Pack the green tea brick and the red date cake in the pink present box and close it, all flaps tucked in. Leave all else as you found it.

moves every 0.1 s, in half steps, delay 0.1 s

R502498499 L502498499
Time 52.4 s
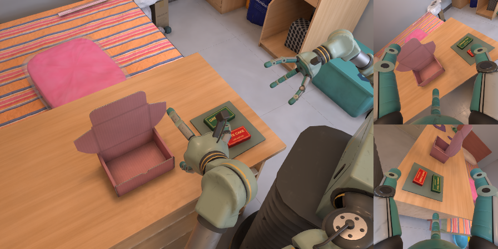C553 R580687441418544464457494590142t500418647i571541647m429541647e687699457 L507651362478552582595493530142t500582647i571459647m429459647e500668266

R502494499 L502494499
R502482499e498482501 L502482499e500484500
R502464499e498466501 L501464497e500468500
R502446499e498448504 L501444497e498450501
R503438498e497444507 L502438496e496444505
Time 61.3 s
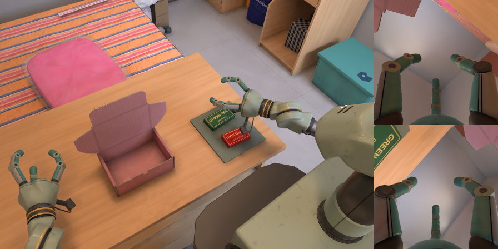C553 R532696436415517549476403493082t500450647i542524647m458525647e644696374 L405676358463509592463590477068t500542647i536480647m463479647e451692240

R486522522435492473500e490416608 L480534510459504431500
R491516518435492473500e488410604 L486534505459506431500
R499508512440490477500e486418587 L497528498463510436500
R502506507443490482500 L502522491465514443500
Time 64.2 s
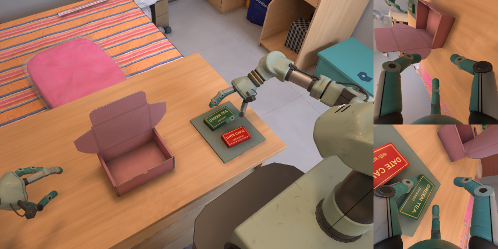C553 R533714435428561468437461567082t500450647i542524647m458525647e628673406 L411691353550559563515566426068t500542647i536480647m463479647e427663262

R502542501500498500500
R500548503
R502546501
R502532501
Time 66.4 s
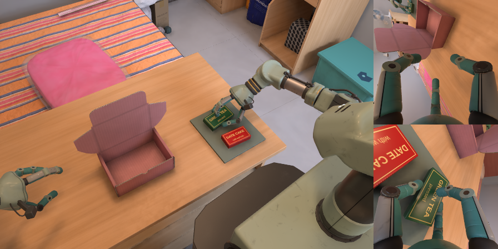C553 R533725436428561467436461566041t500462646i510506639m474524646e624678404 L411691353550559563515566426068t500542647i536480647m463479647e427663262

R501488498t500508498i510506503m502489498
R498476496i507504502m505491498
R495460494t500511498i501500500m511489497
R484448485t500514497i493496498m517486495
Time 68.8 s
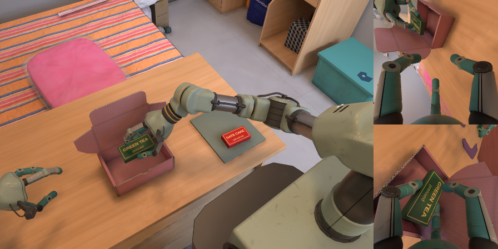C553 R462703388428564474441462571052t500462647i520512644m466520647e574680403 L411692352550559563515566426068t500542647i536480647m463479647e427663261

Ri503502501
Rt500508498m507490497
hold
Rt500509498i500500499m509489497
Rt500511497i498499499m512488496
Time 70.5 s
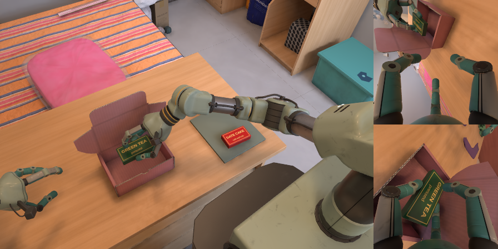C553 R461706388429565475440462571053t500462647i521512644m466520647e573681402 L411691352550559563515566426068t500542647i536480647m463479647e427663261

R482560497503500492500
R484558495502500494500
R488552496502500494500
R492542494
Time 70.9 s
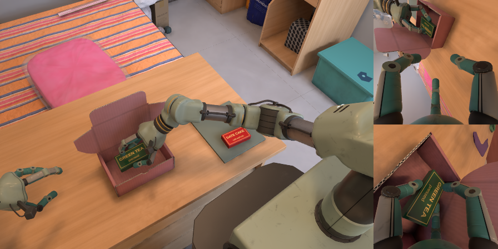C553 R457718387432569475438464570053t500462647i521512644m466520647e567684397 L411692352550559563515566426068t500542647i536480647m463479647e427663261

R495532496
R498522496501502498500
R501514498
hold
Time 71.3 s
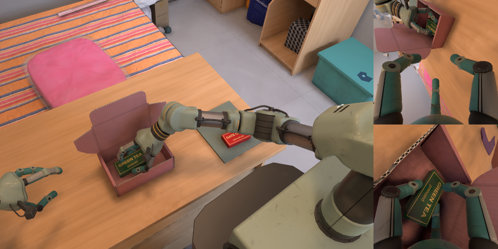C553 R456725386433570476438465570053t500462647i521512644m466520647e566686395 L411692352550559563515566426068t500542647i536480647m463479647e427663261

R503502500
hold
hold
hold
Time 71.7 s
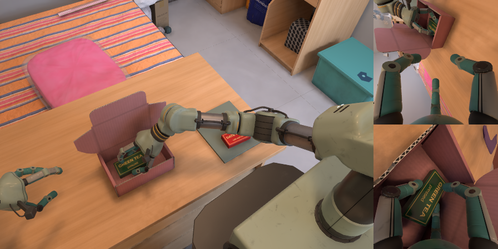C553 R456726386433571477438465570053t500462647i521512644m466520647e566686394 L411692352550559563515566426068t500542647i536480647m463479647e427663261

R503494500t500507498m508492498
R503490500t500502500m503497500
R506476502t500499500m499500500
R509462504500500503500t500498500i502501500m498501500
R518440506499500504500t500497500i504502501m497501500
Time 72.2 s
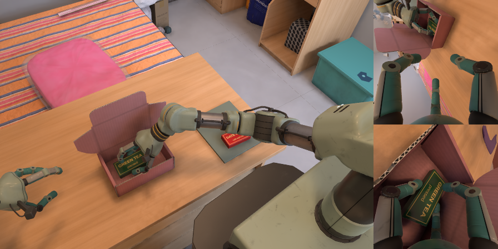C553 R456724386433571476438465570054t500461647i521512644m465521647e566685395 L411692352550559563515566426068t500542647i536480647m463479647e427663261

R528426506497500508500t500496500i505503501m497502500
R546418510496500509500t500495500i514508502m495502500
R565424514497500510500i514508502m498501500
R589438518498500509500
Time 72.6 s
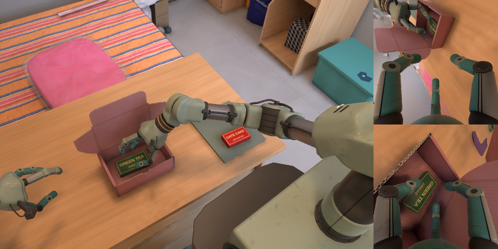C553 R461711388430567476440463571067t500456647i530517646m461523647e575682402 L411692352550559563515566426068t500542647i536480647m463479647e427663261

R607456518497502508500i506504500e603500526
R621478522i503502500e618504517
R629494523498502503500
R632502528500502503500
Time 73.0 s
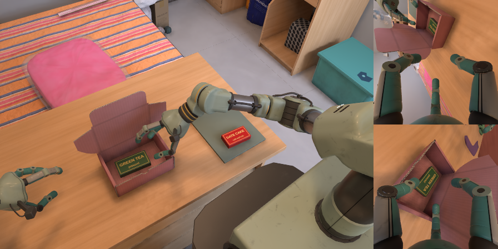C553 R480704392427564476443461572075t500454647i539522646m461523647e595682406 L411692352550559563515566426068t500542647i536480647m463479647e427663261

R631504529
R630506534499502502500
R629506538
R628508543499502502500
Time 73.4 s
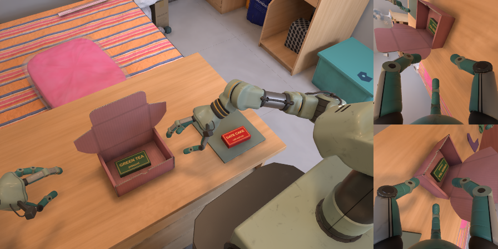C553 R501705397426563477444461573075t500454647i539522647m461523647e614679406 L411691352550559563515566426068t500542647i536480647m463479647e427663262

R626508546499502502500
R625510550499502502500
R624510549499502502500e601458469
R618514547
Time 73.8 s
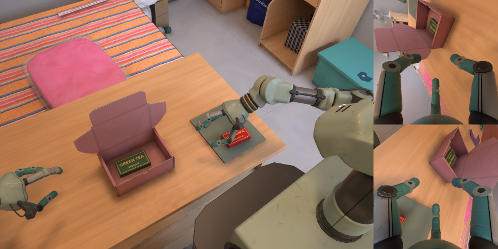C553 R523707405425562478445461574075t500454647i539522647m461523647e636672402 L411691352550559563515566426068t500542647i536480647m463479647e427663262

R608518540499502502500
R587526531
R563530523
R534532511
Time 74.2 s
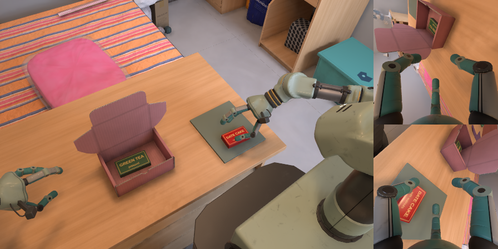C553 R543710413424561478447461575075t500454647i539522647m461523647e651665397 L411691352550559563515566426068t500542647i536480647m463479647e427663262

R515526504
R504516498
R501506498
hold
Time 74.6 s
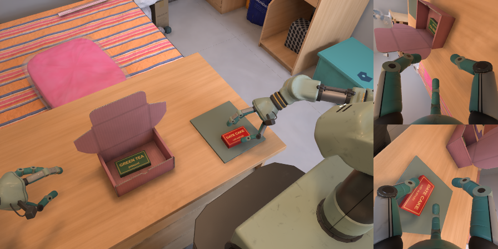C553 R547715415424561478447461575075t500454647i539522647m461523647e653666395 L411691353550559563515566426068t500542647i536480647m463479647e427663262

hold
hold
hold
R500498497
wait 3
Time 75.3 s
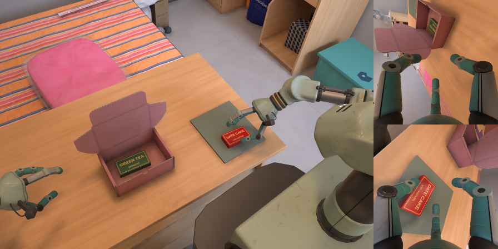C553 R547716415424561478447461575075t500454647i539522647m461523647e653666395 L411691353550559563515566426068t500542647i536480647m463479647e427663262

R501510498
R501522498
R501538498500502500500
R501544498
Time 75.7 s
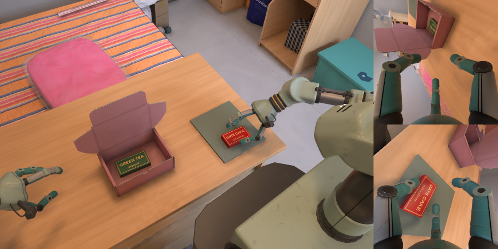C553 R547718415424561478447461575075t500454647i539522647m461523647e653667395 L411691352550559563515566426068t500542647i536480647m463479647e427663262

R501536498
R501522498
hold
hold
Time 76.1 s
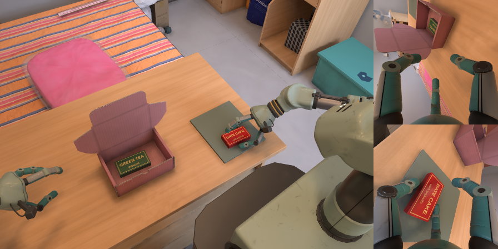C553 R547725415424561479447461575075t500454647i539522647m461523647e651671393 L411691353550559563515566426068t500542647i536480647m463479647e427663262

hold
Rt500505500i496498500m504497500
Rt500512500i490494500m510493500
Rt500512500i490494500m510493500
Rt500507498i491495498m509495497
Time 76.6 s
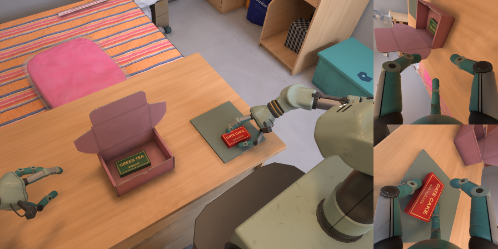C553 R547725415424561479447461575062t500462647i534519647m466520647e651671393 L411691353550559563515566426068t500542647i536480647m463479647e427663262

Rt500513495i484491494m518489493
Rt500521491i476486488m528483486
Rt500522492i479488490m525482488
Rt500525492i485491493m524477488
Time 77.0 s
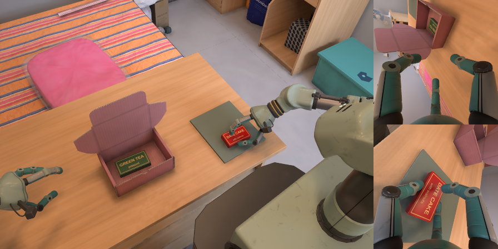C553 R547725415424561479447461575041t500465646i514508639m475523645e651671393 L411691353550559563515566426068t500542647i536480647m463479647e427663262

R501498498t500522493i496498500m515475491
Rt500519495i504502504m509475494
Rt500514496i510506506m504476496
R500492497t500511497i512507506m500480498
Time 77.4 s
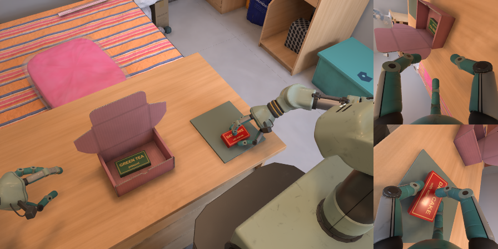C553 R547725415424561479447461575038t500465646i510505639m475522646e651671393 L411691353550559563515566426068t500542647i536480647m463479647e427663262

R500484497t500509498i512507505m500485498
R495468496t500508498i509505504m503488498
R489454494t500509498i504502502m508489497
R471442488t500512497i498499499m514487495
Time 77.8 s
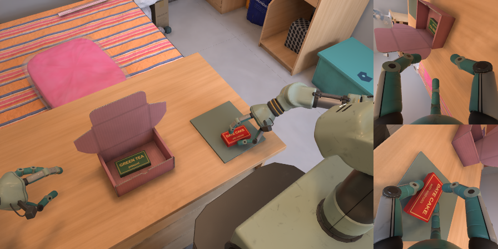C553 R546722415424561479447461575049t500464647i521512644m467519647e652670394 L411691353550559563515566426068t500542647i536480647m463479647e427663262

R452438481501498498500t500514496i494496497m517485494
R425440473501496498500
R404448467
R388456462500496500500i499500500m513485494
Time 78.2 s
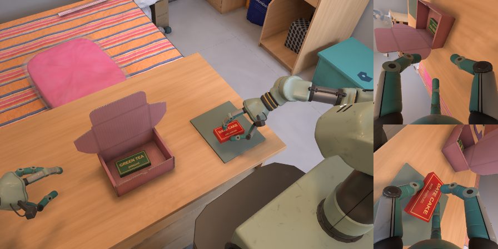C553 R537711411425562478446461574045t500464647i516509642m469520647e648668398 L411691352550559563515566426068t500542647i536480647m463479647e427663262

R381460462501496498500t500512497i502501501m512485495
R376466461501496498500i503502502m510486496
R375470463501496498500t500511497
R374478467i502502501m509487496
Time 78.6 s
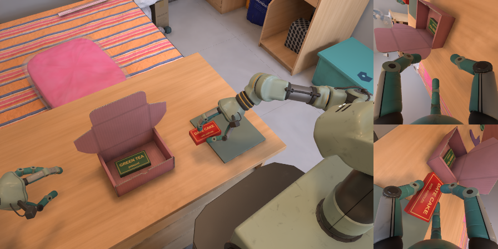C553 R515705405426563476444461573046t500464647i517510643m469520647e630673405 L411691353550559563515566426068t500542647i536480647m463479647e427663262

R373482469501498498500t500510497i502501500
R373486469501498498500m508487496e363522508
R374488467m509487496
R380492466500498500500t500513497i499499500m511486496
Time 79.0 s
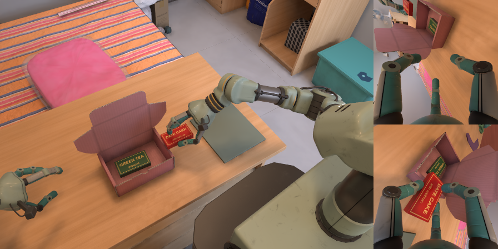C553 R491703399427564475442461572048t500464647i519511643m468519647e607677408 L411692352550559563515566426068t500542647i536480647m463479647e427663262

R387496464t500514496i496498498m515485494
R398500462i495498498m516484494
R412502460i497498499m515484494
R431502468i499500500m514485494
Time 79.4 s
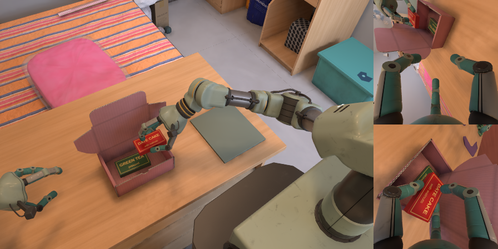C553 R471703392428564474441462571045t500464647i516509642m468519647e585679406 L411692352550559563515566426068t500542647i536480647m463479647e427663261

R452502474t500512497i502501501m512485495
R474500485m511486496
Rt500511497i503502501
Rm510487496
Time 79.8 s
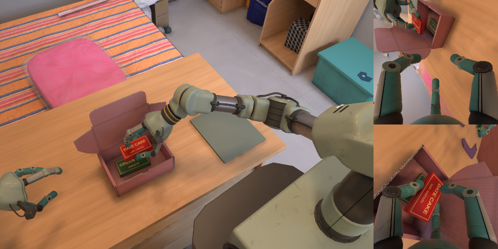C553 R462704388427564475441462571046t500464647i517510642m468519647e574680403 L411692352550559563515566426068t500542647i536480647m463479647e427663261

hold
Rm511486496
Rt500512497i499499500m512486495
Rm512485495
hold
R506498499
Rm511486496
Ri501501500
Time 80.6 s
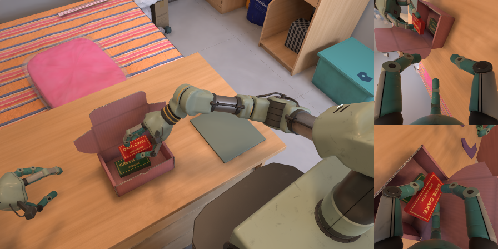C553 R462704388427564475442462571046t500464647i517510643m468519647e574680403 L411692352550559563515566426068t500542647i536480647m463479647e427663261

R503496500t500511497
Rm510487496
hold
R501500498501498498500m511486496
R498506499t500512497i499499500m512486495
R492518497501500496500m512485495
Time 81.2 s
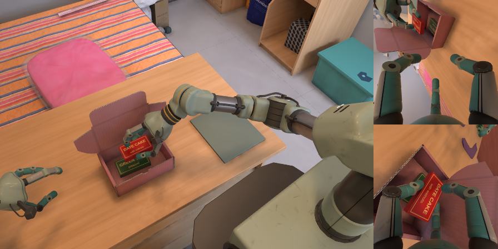C553 R462704388428564474441462571047t500464647i518511643m468519647e574680403 L411691352550559563515566426068t500542647i536480647m463479647e427663261

R485532496502500494500
R480544493504500491500
R479550494504500491500i501500500m511486496
R482548494503500492500
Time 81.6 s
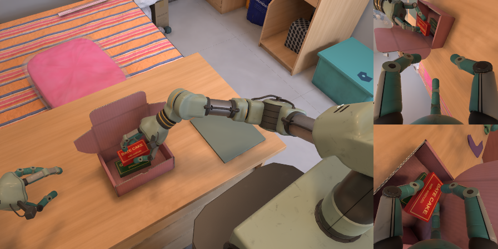C553 R458712387431568476439463570046t500464647i517510643m468519647e569681400 L411692352550559563515566426068t500542647i536480647m463479647e427663261

R488544496t500511497i501501500m511487496
R494534495502500497500
R498526496
R500516497
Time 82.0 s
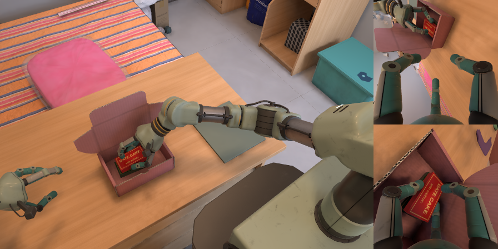C553 R456719387433570476438464570047t500464647i518511643m468519647e567683398 L411692352550559563515566426068t500542647i536480647m463479647e427663261

Rt500512497i499500500m512486495
hold
Ri499499500
hold
hold
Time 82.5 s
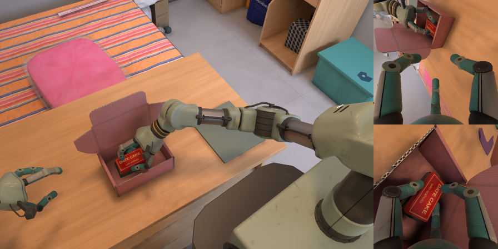C553 R456721386433570477438464570046t500464647i517510643m468519647e566683397 L411692352550559563515566426068t500542647i536480647m463479647e427663261

R503494500t500506499m506493498
R503490500t500499500i500501500m501500500
R506478502t500499500i502501500m499501500
R510464503499500502500t500498500i503502500m498501500
R521444506498500506500t500497500i504503501m497501500
R534432511498500509500t500494500i511506502m495502500 L504496501500502500500
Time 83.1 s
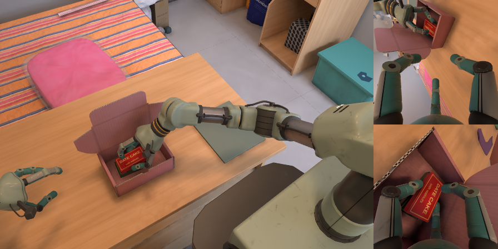C553 R457718387433570476438464570050t500462647i519511643m466520647e567682398 L411692352550559563515566426068t500542647i536480647m463479647e427663261

R557430521500498510500t500496500i514508503m497501500 L504498505502504501500
R577438528502494511500t500498500i513507503m499500500 L503498512502506504500
R597450541506488512500i509505502e593492530 L504500521502508504500
R609464548510484513500 L507498528502512507500
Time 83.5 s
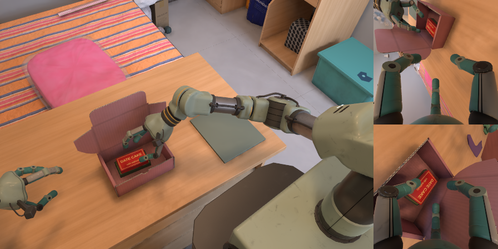C553 R467705391429566475439460569066t500457647i533519646m463521647e581679405 L411692354551559562513567427068t500542647i536480647m463479647e427663265

R618474557514482511500 L507500533502514507500
R617480561516480509500 L506500535503516510500
R614482565518480509500 L506502535504516508500
R606480566521480509500 L505500534504514508500
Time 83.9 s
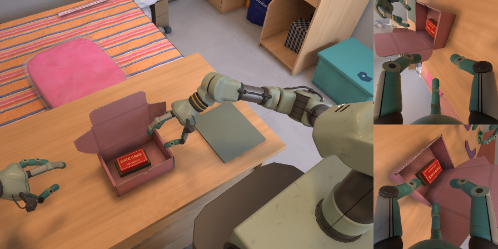C553 R485701400427563474436451559068t500457647i535520646m463521647e597677409 L411692359554560559505568427068t500542647i536480647m463479647e427663272

R588480570523480510500 L505500529502512507500
R563476573524480511500 L505498524501510506500
R529476575526480512500 L506498522
R502476570526482512500 L506500522500504503500
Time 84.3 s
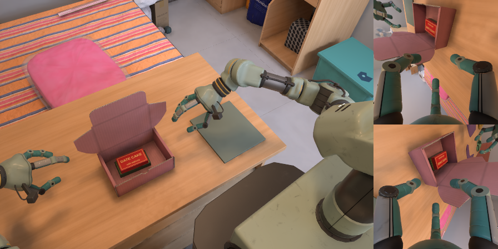C553 R501698413427562473433440544068t500457647i535521646m463521647e611673410 L412693364556561556496569428068t500542647i536480647m463479647e428662280

R482480554521486509500 L508502529
R476484537515492507500 L512502534
R478490519 L513500535
R485494506 L513500530
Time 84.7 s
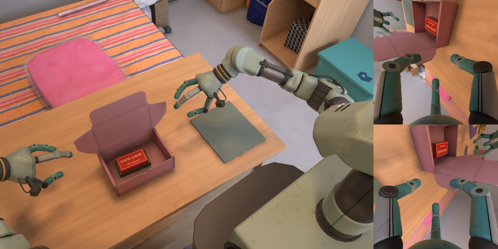C553 R499694424425561474434431529068t500457647i535521646m463521647e608671412 L413694370557562555494569428068t500542647i536480647m463479647e429661286

R493496500 L508498519
hold
L503496500
hold
